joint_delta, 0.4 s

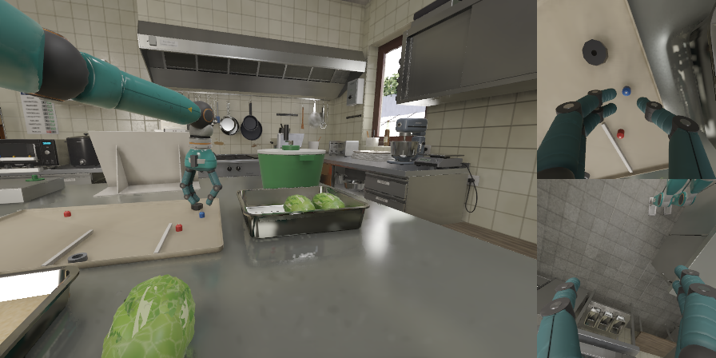R joints -3 147 14 63 -37 106 85, 385 -456 444, 0 0 -100, 0 100 0, 126, tips 0 -75 146, 12 74 147, -12 74 147. L joints 67 84 -63 56 -86 80 -69, 471 636 60, 1 8 -100, 54 -84 -6, 27, tips 0 23 145, 12 -22 147, -12 -21 147. Torso joints 470. Base. Head 45 10. Camera 174 66 227, 70 70 -17, 71 -71 0

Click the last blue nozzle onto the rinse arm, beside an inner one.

R499500500499500500500500 L512471500438512529461499t500500501i500500500m500500500 B500500500
